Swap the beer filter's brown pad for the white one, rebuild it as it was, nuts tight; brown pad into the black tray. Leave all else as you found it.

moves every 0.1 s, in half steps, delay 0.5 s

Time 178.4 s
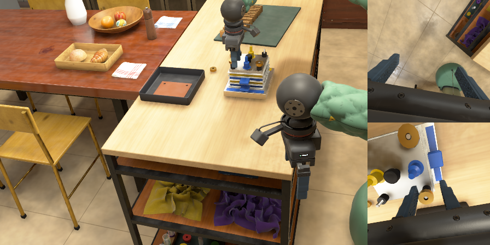C537 R527697600501600501469501405042e601632701 L540667417500600500500500600110e656637372

R471496519501490502500
R481496528500490500500
R490496539500490500500
R507496543501490502500
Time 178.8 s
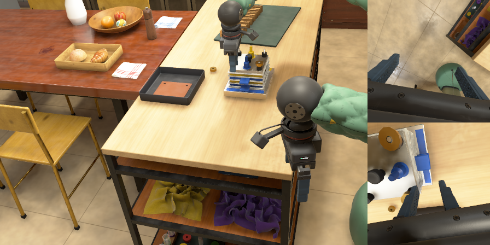C537 R521697594501600500475500403039e597633697 L540668416500600500500500600110e656637372

R525496537503490501500
R538496523502490499500
R544496507501492497500e508498508
R544496496499492498500
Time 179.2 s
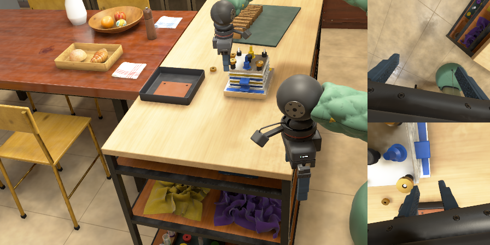C537 R515697599500600499483499402039e597635698 L540668416500600500500500600110e657637372

R537498491500492500500
R531500480499490498500
R521498467499490498500
R505498461498490501500
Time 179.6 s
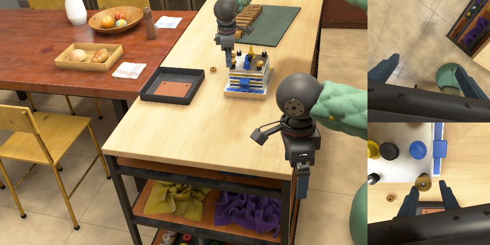C537 R522697604500600500490500401040e601635703 L540668417500600500500500600110e657637372

R488498462498488501500
R475498476498488501500
R462498492498490501500
R461498506499490503500e480504478
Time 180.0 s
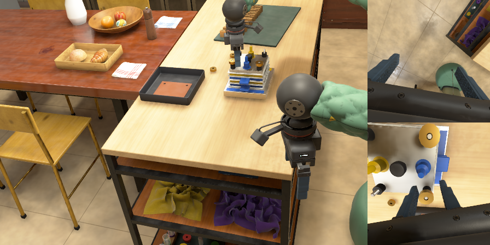C537 R528697601501600501496501400041e602634703 L540668417500600500500500600110e656637372

R466498512499490503500
R474496522501490502500
R484496535501490502500
R498496542501490502500
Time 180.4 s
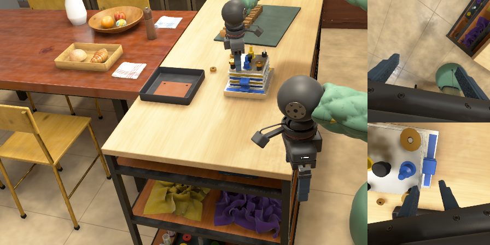C537 R525697594501600500502500400040e598635699 L540668416500600500500500600110e657637372

R512496543501490502500
R531496532502490499500
R545496520501492497500
R546496506501492497500e508500508
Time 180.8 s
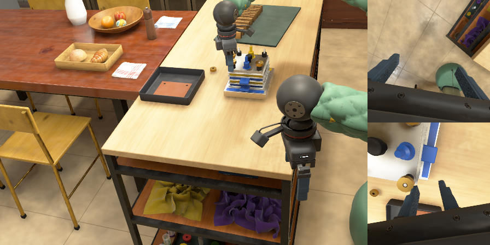C537 R518697597500600499510499401040e596636698 L540668417500600500500500600110e657637372

R539498501502492499500
R532498488500490500500
R528498475499490498500
R515498463499490498500
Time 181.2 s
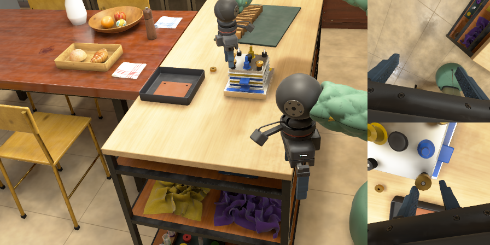C537 R522697604499600499518500402040e601637704 L540667417500600500500500600110e657637372

R498498460497490499500
R478498464498490501500
R463498468498488501500
R452498490499488503500e471504467
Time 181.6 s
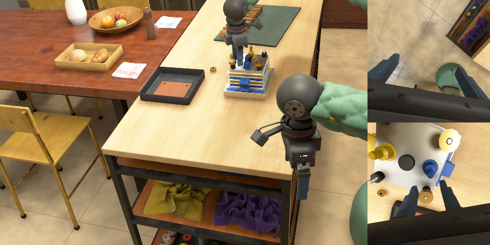C537 R528697604500600501523501403042e603636706 L540668417500600500500500600110e657637372

R455498511499490503500e480506478
R467496536498490501500e496510500
R486496549498490501500
R511496552501490502500
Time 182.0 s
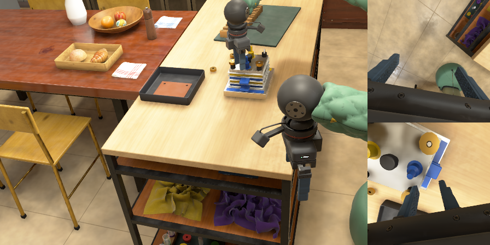C537 R527697595501600501530500404040e598636701 L540668416500600500500500600110e657637372

R531498543501492502500
R526498526
R511498511500498500500
R503498501
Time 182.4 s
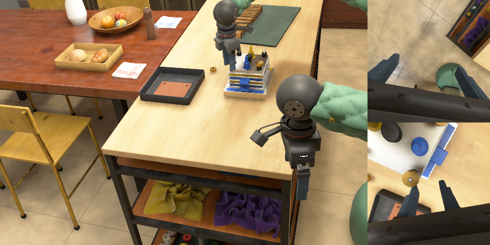C537 R519697598501600500537500407040e596637698 L540668417500600500500500600110e657637372

hold
R503498501499500498460
hold
hold
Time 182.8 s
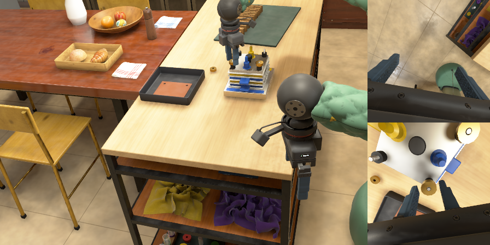C537 R523697605500600500542500409040e601639705 L540668417500600500500500600110e657637372

hold
hold
hold
R502496504501508502500
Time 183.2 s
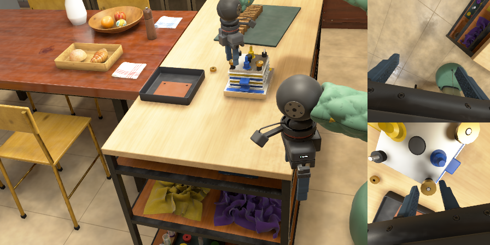C537 R522697605501600500542500409037e601639705 L540668417500600500500500600110e657637372

R502496504501546502500e493492490
R502496504500586500500
R501496502500592500500e495484487
R501496502500582500500
R501496502500574500500
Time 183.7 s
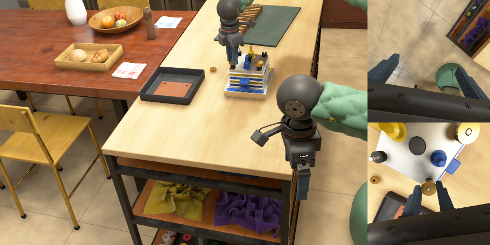C537 R522697605500600500540500408029e601639705 L540668417500600500500500600110e657637372

R501496502500570500500e495488487
R501496502500570500500
R501496502501570502500
R501496502501572502500e494484485
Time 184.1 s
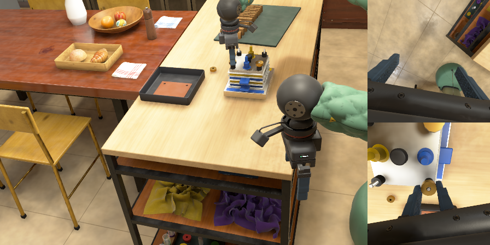C537 R522697605500600500481500402029e602635704 L540668417500600500500500600110e657637372

R501496502500570500500
R501496502500570500500
R501496502502572499500e494486485
R501496502502572499500
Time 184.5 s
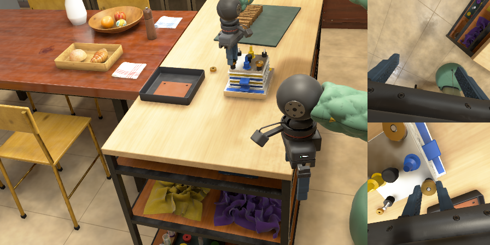C537 R522697605500600500435500424029e603633704 L540668417500600500500500600110e657637372

R501496502500572500500e495482483
R501496502500570500500
R501496502500568500500
R501496502500550500500
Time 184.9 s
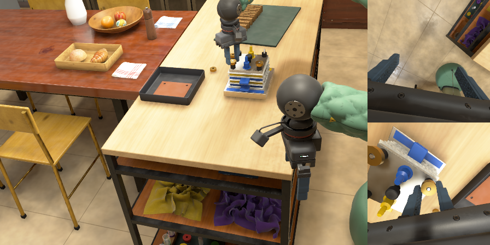C537 R522697605500600500406500467029e604629703 L540668417500600500500500600110e657637372

R501496502500534500500
R501496502500526500500e492492486
R501496502500524500500
R501496502500522500500
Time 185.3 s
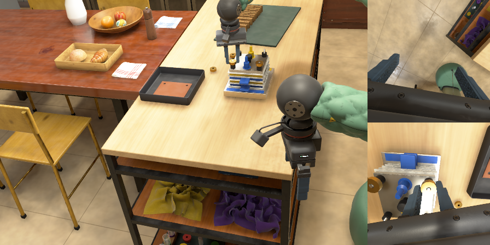C537 R523697605500600500402500517029e605625701 L540668417500600500500500600110e657637372

R501496502500522500500
R501496502500524500500
R501496502500524500500
R501496502500524500500
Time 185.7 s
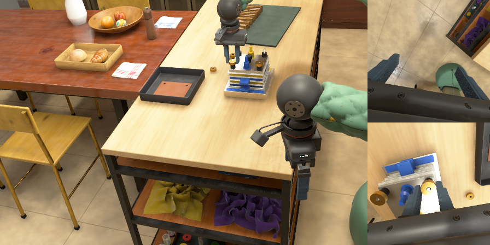C537 R523697605500600500407500537029e605624701 L540668417500600500500500600110e657637372

R501496502500524500500
R501496502500522500500e492492486
R501496502500522500500
R501496502500524500500
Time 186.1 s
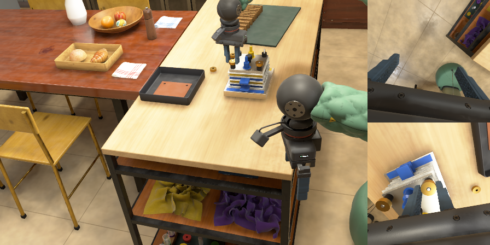C537 R523697605500600500416500554029e605622700 L540668417500600500500500600110e657637372

R501496502500524500500
R502496504501524502500
R503496503501524502500
R503496503500524500500
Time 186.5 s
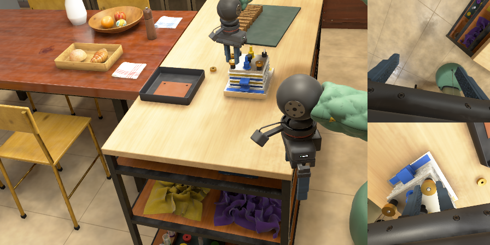C537 R523697605501600500426500567029e606620699 L540668417500600500500500600110e657637372

R501496502500526500500
R501496502500542500500e493488483
R501496502500558500500
R501496502501550502500
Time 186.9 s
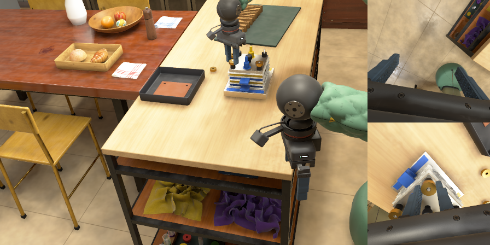C537 R523697606500600500439500579028e606619699 L540668417500600500500500600110e657637372

R503498501500478500500
hold
hold
hold
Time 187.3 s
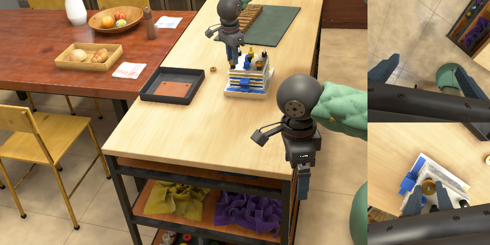C537 R523697606501600500465500594027e607616698 L540668417500600500500500600110e657637372

hold
R503498501500500500515
hold
hold
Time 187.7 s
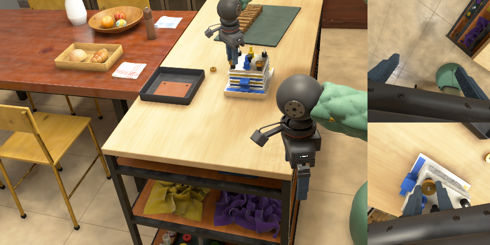C537 R523697606501600500457500590027e606618698 L540668417500600500500500600110e657637372

hold
hold
hold
R502496504
R502490504
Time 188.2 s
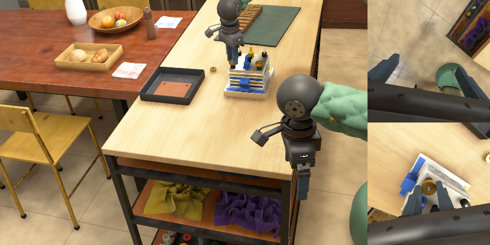C537 R523697605501600500457500590039e606618698 L540668417500600500500500600110e657637372

R501482502498498501500
R501470502498496501500e495492489
R497462514500486500500
R490458537500468500500
R476476562500454500500
R466508584500444500500
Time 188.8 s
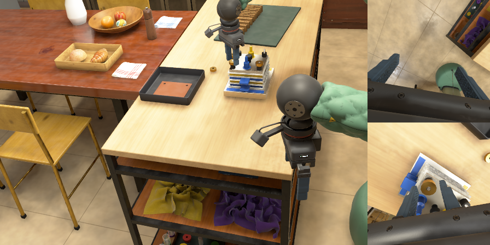C537 R523696606501600500457500590042e607617698 L540668417500600500500500600110e657637372

R463538592500438500500e498552531
R462556594498436501500e498556531
R466562588498434501500e494558527
R469566585501434502500e492558523
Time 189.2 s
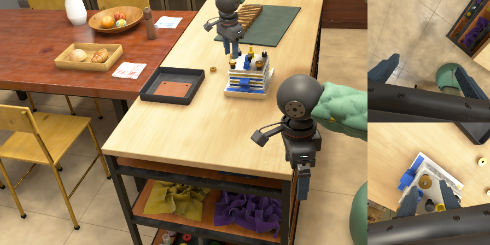C537 R521689610500600500442500582042e609618702 L540668417500600500500500600110e657637372

R470566578501440502500e490554517
R473562568500446500500e488552512
R478554555500454500500e487542505
R485546541501462502500e488534503
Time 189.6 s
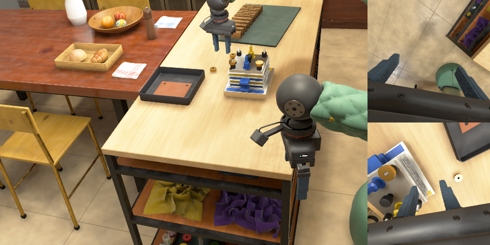C537 R512698629501600499413501549042e611629710 L540668417500600500500500600110e657637372

R491536530501472502500e489526500
R496524517498482501500
R499514507498490501500
hold
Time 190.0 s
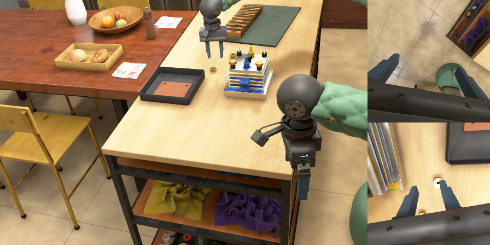C537 R506712645501600500400501508042e611639714 L540668417500600500500500600110e657637372

R503498501
hold
hold
hold
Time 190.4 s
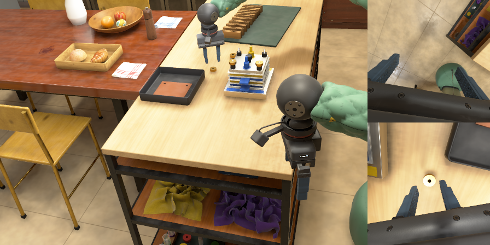C537 R504719650501600499401500489042e611643716 L540668417500600500500500600110e657637372

R502508504
R502518504502500499500
R502530504
R501536502
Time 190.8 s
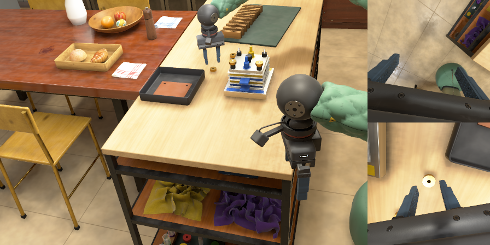C537 R504719650500600499401500488042e611643716 L540668417500600500500500600110e657637372

R503532501
R503520501
R503506501
hold
R501498502
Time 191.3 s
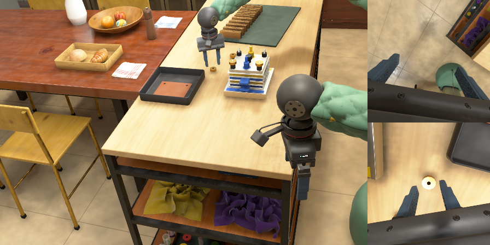C537 R504724650501600500401501488042e610645716 L540668417500600500500500600110e657637372

hold
hold
R503498501
hold
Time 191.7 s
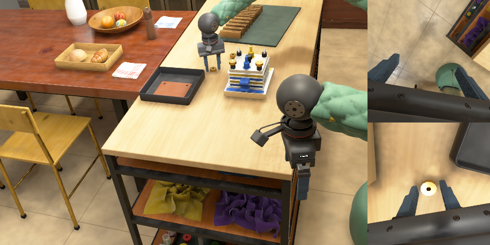C537 R504728650501600500401501488042e609647716 L540668417500600500500500600110e657637372

R504498500
hold
hold
hold
R501498502501498502460
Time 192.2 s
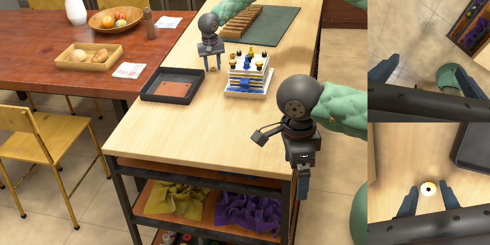C537 R504729650501600500401501488042e609647716 L540668417500600500500500600110e657637372

R501498502501498502460
R503498501500500500460
R503498501500500500468
hold
hold
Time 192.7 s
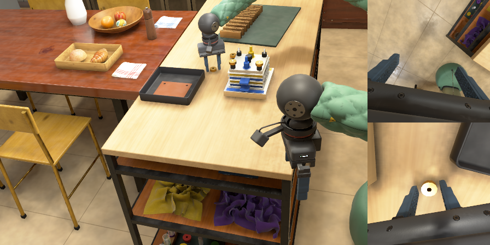C537 R504729650500600500401500488042e609647716 L540668417500600500500500600110e657637372

hold
hold
hold
hold
R501490502
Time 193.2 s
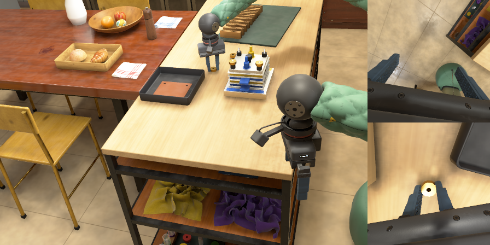C537 R504729650500600501401500488027e609647716 L540668417500600500500500600110e657637372

R503482501498498501500e492494491
R504464500498482501500
R508448499500462500500
R518432490500440500500
R529420481500420500500e506482499
R539418475500410500500e509480501
R548424469499410498500e506484499
R552430465499410498500e507488501
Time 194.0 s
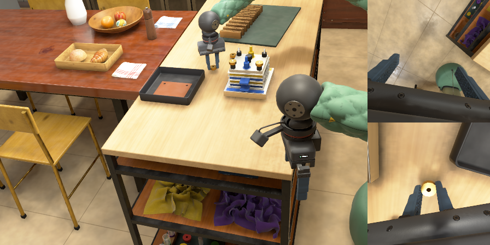C537 R504725650500600500402500482027e610645716 L540668417500600500500500600110e657637372

R557434460500408500500e507488501
R563440458500408500500e507490501
R563446458500412500500e504492500
R558460462499424498500e499496498
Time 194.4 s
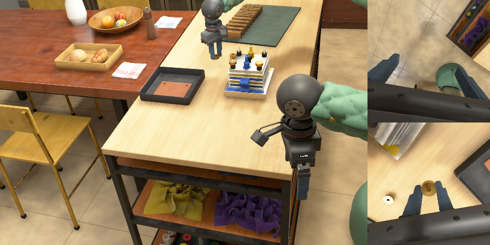C537 R510708645499600500430500428027e615640718 L540668417500600500500500600110e657637372

R548476469501440497500e497500499
R533492480500458500500e491506495
R518502490500474500500e491506495
R509504496
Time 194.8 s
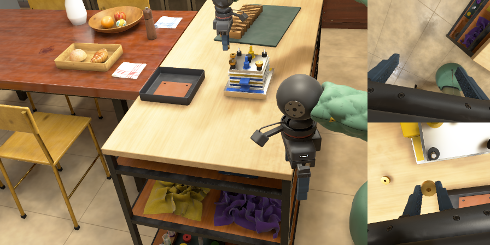C537 R522695636499600500490500400027e619637720 L540668417500600500500500600110e657637372

R504500500500496500500
hold
hold
hold
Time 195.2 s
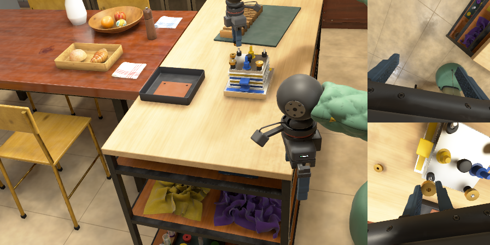C537 R531691630500600500529500404027e620637721 L540668417500600500500500600110e656637372

R503502501
R503506503
R503508503
R502508504498504501500
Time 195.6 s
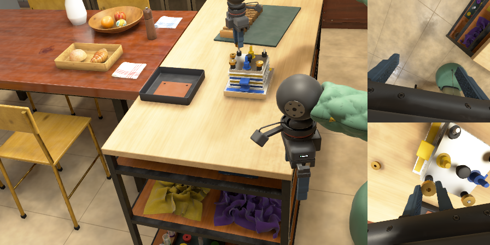C537 R531692630500600501533500405027e620638721 L540668417500600500500500600110e657637372

R501508502498516501500
R503508501500534500500
R503506501500560500500e489492489
R503504501500582500500
